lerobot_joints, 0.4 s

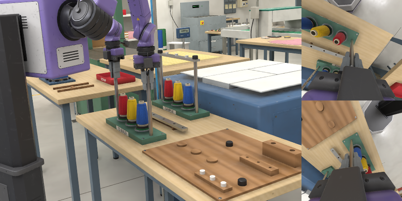R joints 149 -3 9 127 1 -26 154, 394 -194 212, 0 0 -100, -72 69 0, 15. L joints 88 29 82 90 -62 -97 -103, 524 85 213, 0 0 -100, 23 97 0, 16. Torso joints 839. Base. Camera -784 -1088 534, 77 58 -25, 59 -81 -6
{"right_j1.pos": 149.0, "right_j2.pos": -2.7, "right_j3.pos": 8.5, "right_j4.pos": 126.8, "right_j5.pos": 0.9, "right_j6.pos": -25.7, "right_j7.pos": 154.1, "right_grip.pos": 16, "left_j1.pos": 88.4, "left_j2.pos": 28.7, "left_j3.pos": 81.7, "left_j4.pos": 89.6, "left_j5.pos": -61.9, "left_j6.pos": -97.0, "left_j7.pos": -102.7, "left_grip.pos": 17, "t1.pos": 839.2, "forward.pos": 0.0, "left.pos": 0.0, "turn_left.pos": 0.0}

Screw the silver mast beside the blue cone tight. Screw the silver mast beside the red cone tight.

{"right_j1.pos": 148.7, "right_j2.pos": -2.4, "right_j3.pos": 8.4, "right_j4.pos": 126.5, "right_j5.pos": 1.1, "right_j6.pos": -26.5, "right_j7.pos": 154.1, "right_grip.pos": 28, "left_j1.pos": 88.3, "left_j2.pos": 28.8, "left_j3.pos": 81.7, "left_j4.pos": 89.7, "left_j5.pos": -62.0, "left_j6.pos": -96.9, "left_j7.pos": -103.2, "left_grip.pos": 28, "t1.pos": 839.1, "forward.pos": -0.2, "left.pos": 0.0, "turn_left.pos": 0.0}
